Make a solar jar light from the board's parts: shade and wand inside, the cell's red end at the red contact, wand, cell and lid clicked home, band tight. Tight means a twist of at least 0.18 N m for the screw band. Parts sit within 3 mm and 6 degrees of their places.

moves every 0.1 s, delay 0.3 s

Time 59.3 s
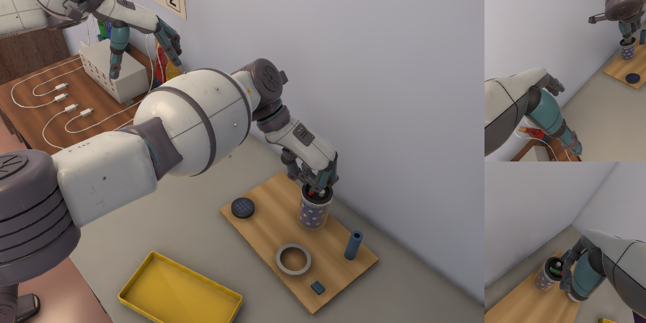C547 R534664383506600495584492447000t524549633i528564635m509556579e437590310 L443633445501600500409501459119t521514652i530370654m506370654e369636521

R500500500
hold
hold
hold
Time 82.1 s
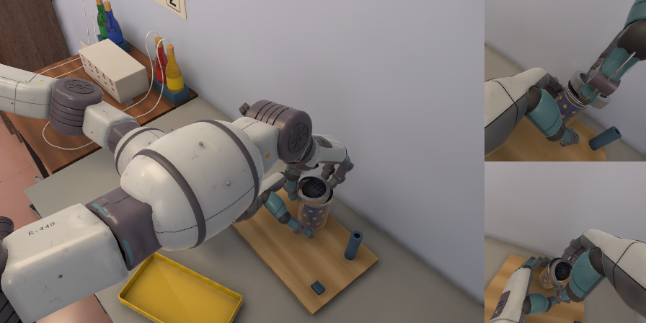C547 R536662381499600500588501547068t521514653i534602655m509602655e431597290 L538688385588542478476500403091t521498653i530386655m506386654e396661441

Lt500496500i500505500m500505500
Li500505500
Lt500496500i500505500m500505500
Lt500496500i500505500m500505500
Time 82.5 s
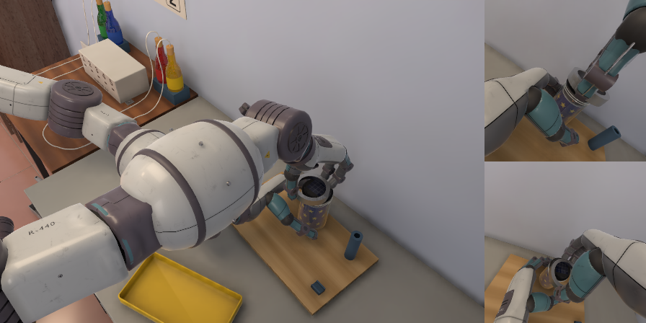C547 R535662381499600500588501547068t522514653i534602655m509602655e431597290 L539689385588542478476500403090t521497653i530387654m506387654e396661439

Lt500496500i500505500m500505500
Lt500496500i500505500m499500500
Lt500496500i500505500m500499500
Lt500496500i500501500
Lt500496500
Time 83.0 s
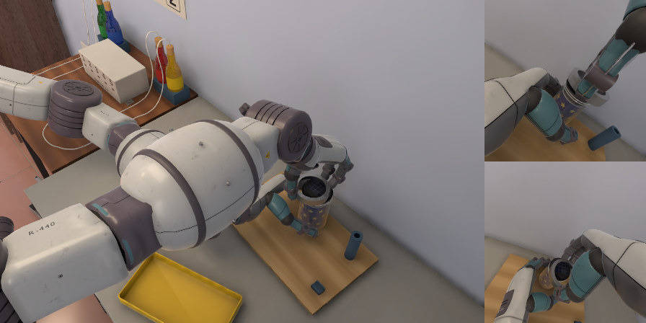C547 R536662381499600500588501547068t522514653i534602655m509602655e431597290 L539689385588542478476500403077t521492653i530394654m506393654e396661439

Lt500496500i500499500
Lt500496500
Lt500496500
Lt500496500
hold
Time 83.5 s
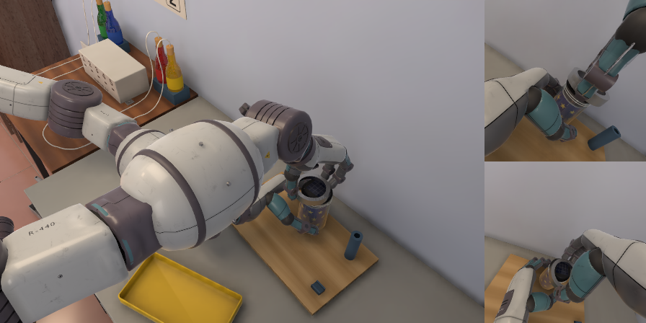C547 R535662381499600500588501547068t522514653i534602655m509602655e431597290 L539689385588542478476500403071t522486653i530396654m506393654e396661439

Lt500497500
Lt500497500
Lt500497500
Lt500497500
Lt500497500
hold
Lt500497499i500504500m500502500
Lt500488498i500510500m500505500
Lt501478496i500516499m500508499
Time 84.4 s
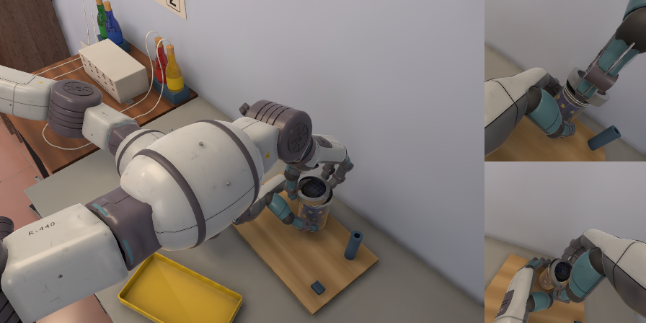C547 R535662381499600500588501547068t522514653i534602655m509602655e431597290 L539689385588542478476500403063t522478654i530396654m506393654e396661439

Lt502477495i500516498m500508499
L499500500t502475495i500518498m500509499
L495500497e501498503
L490500493
L488499490
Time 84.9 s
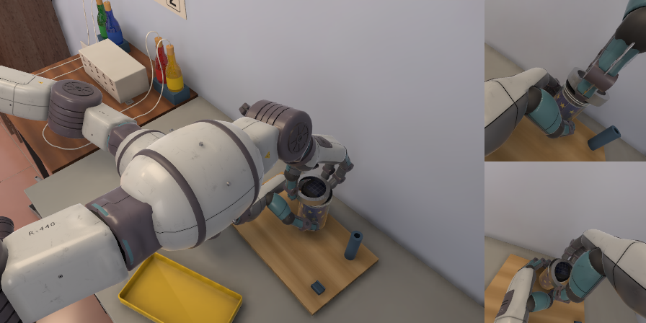C547 R536662381499600500588501547068t522514653i534602655m509602655e431597290 L539689385588542478476500403058t522476653i530399655m506396654e396661439

L489500491
L494500495
L498500498
hold
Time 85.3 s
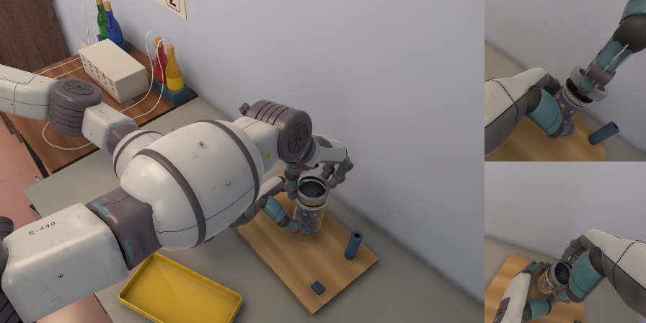C547 R536662381499600500588501547068t522514653i534602655m509602655e431597290 L536689383588542478476500403057t522476653i530400655m506396654e396662441

hold
R499503501499500498500t500511500m500494499
R497506502497500497500t500512499i499494499
R496508502495499497500
R496507502495499497500
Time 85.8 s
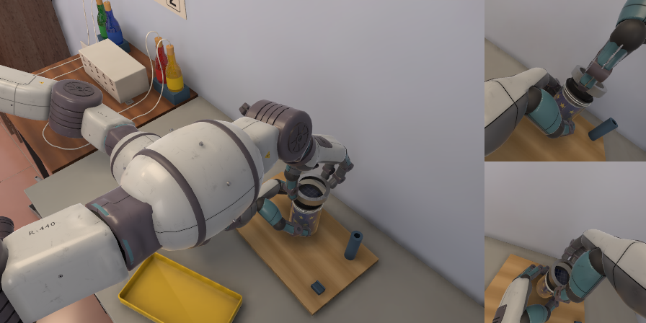C547 R536662381499600500588501547068t522514653i534602655m509602655e431597290 L534689381588542478476500403057t522476653i530400655m506396654e395662441

R497507501
R499505500
R501504499
R501502499
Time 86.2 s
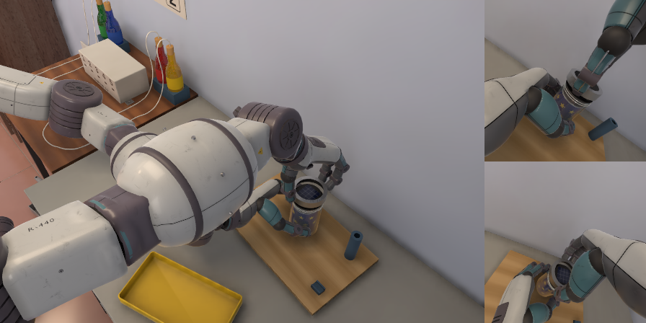C547 R534665381504600494588500548067t521514653i533601654m509602655e431596290 L534689381588542478476500403057t522476653i530400655m506396654e395662441

R501501498
R501502497
R501502498501501501500
R501503498503501501500
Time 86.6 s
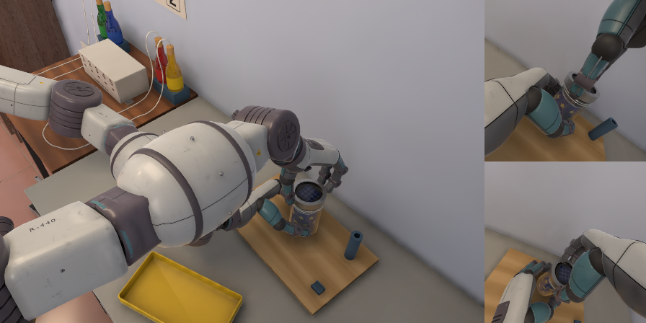C547 R534666381504600494588500548067t521514653i533601654m509602655e431597290 L534689381588542478476500403057t522476653i530400655m506396654e395662441

R501503498503500501500
R501504498503500501500
R501505499503500501500
R500505499503500501500
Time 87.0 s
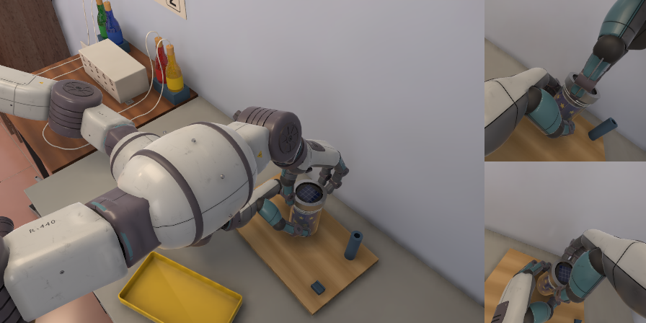C547 R535667381503600495588500547067t521514653i533601654m509602655e431597289 L534689381588542478476500403057t521476653i530400655m506396654e395662440

R500506499
hold
R500506500
hold
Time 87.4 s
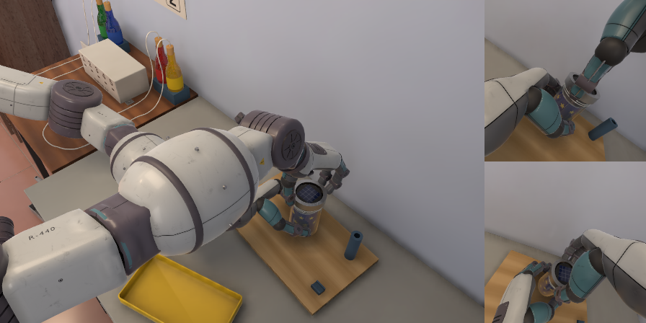C547 R534667381501600499588499547067t521514653i533601654m509602655e430598289 L534689381588542478476500403057t521476653i530400655m506396654e395662440

Lt503475495i499517498
hold
hold
R500504498502499499500
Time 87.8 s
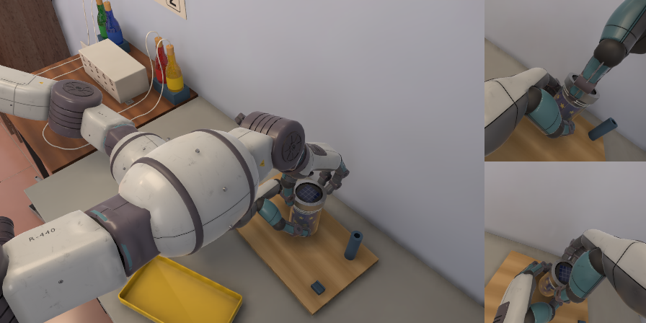C547 R534667381501600500588499547067t521514653i533601654m509602655e430598289 L534689381588542478476500403057t521476653i530400655m506396654e395662440

R500502497504499499500
R499501496506500498500
R499501496506500498500
hold
hold
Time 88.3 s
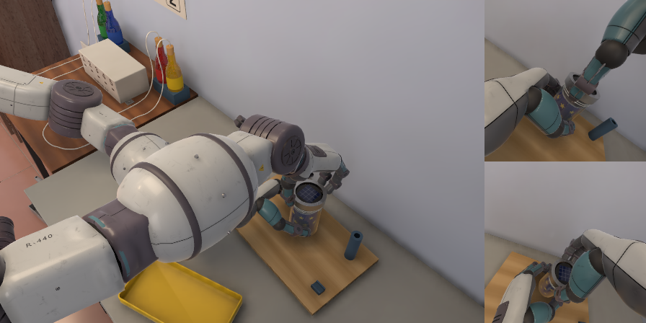C547 R534667380502600503588497548067t522514653i533602654m509602655e430599287 L534689381588542478476500403057t522476653i530400655m506396654e395662441

hold
hold
R499499502497500498500
R498498504493500496500
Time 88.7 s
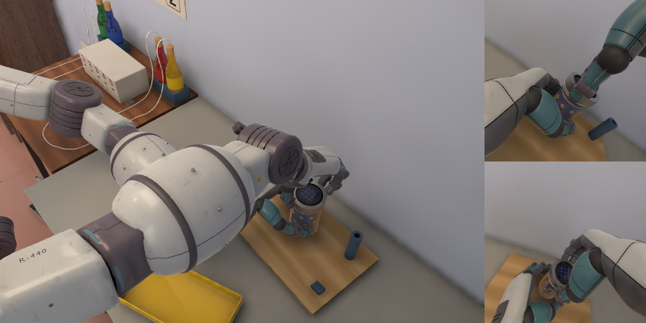C547 R534667380503600507588494548067t521514653i533601654m509602655e428600284 L534689381588542478476500403057t522476653i530400655m506396654e395662441

R497497506491500495500
R498497505491501496500e503494508
R499499503494500497500e502497505
R500503501
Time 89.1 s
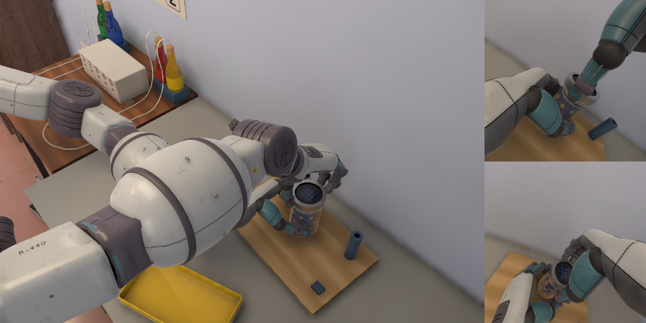C547 R534667381507600501587493548067t521514653i533601654m509602655e429599285 L534689381588542478476500403057t522476653i530400655m506396654e395662441

R501503499499500500500
R500503498 L500500500
R501502498
R501502498
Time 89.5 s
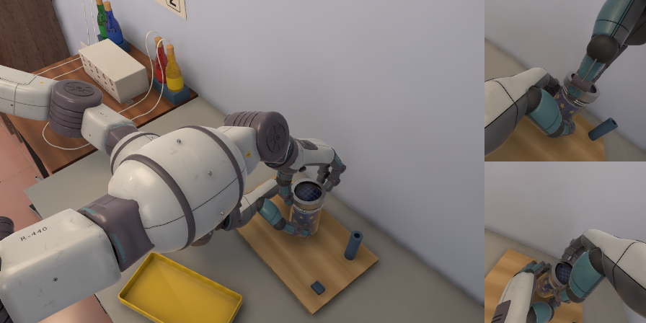C547 R534667381511599494587493548067t521514653i533601654m509602655e429597287 L535689381588542478476500403057t522476653i530400655m506396654e395662441

R501502498502500501500
R501501499503500501500
R501501499503500501500
R500501499503500502500
